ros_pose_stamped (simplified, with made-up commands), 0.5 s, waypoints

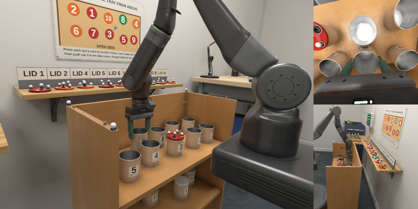R 500 107 97, 0 0 -100, 13 99 0, 70. Base. Camera -37 589 390, 66 -72 -22, -73 -68 4
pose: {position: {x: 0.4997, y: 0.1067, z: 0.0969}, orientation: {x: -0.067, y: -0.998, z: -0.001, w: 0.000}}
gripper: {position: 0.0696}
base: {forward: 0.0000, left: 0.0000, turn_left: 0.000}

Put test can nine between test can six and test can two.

pose: {position: {x: 0.4976, y: 0.0329, z: 0.1827}, orientation: {x: -0.072, y: -0.997, z: -0.001, w: 0.000}}
gripper: {position: 0.0639}
base: {forward: 0.0000, left: 0.0002, turn_left: 0.000}
